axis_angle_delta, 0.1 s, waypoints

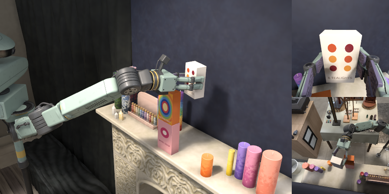R 969 -138 1348, 83 53 -15, 54 -84 0, 66. Camera 912 -1144 1734, -10 90 -42, 99 10 0

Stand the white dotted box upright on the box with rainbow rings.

position: -3.6 2.5 2.4; rotation: -0.01 -0.03 1.00 8.8; gripper: 6.3
